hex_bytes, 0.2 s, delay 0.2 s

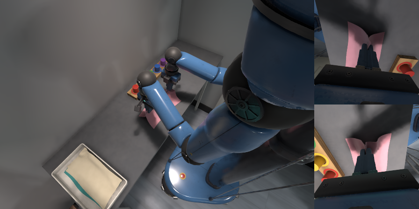R 66 663 569, -1 100 1, 79 1 -61, 2. L -48 663 419, -1 100 1, -79 -1 61, 3. Base. Camera 748, -1 83 56, 100 1 0

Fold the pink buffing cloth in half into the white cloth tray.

8007F97298A37F6801FC17FF80872575A803800FAF800800800
